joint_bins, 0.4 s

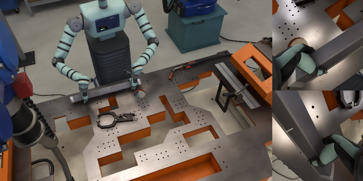R joints 32 49 -27 94 84 -123 66, 433 -356 33, -63 -25 -73, 77 -7 -64, 43, tips 13 11 105, 17 66 105, 4 67 105. L joints 55 22 -49 78 86 -99 88, 468 10 33, -64 -24 -73, -76 7 64, 43, tips 13 -12 105, 17 -67 105, 3 -68 105. Torso joints 177. Base. Camera 1731 -369 1435, -63 21 -75, 39 92 -6

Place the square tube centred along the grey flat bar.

143 131 120 115 166 101 140 91 128 128 128 128 128 128 128 128 128 138 126 130 114 160 110 131 90 128 128 128 128 128 128 128 128 128 128 128 128 128
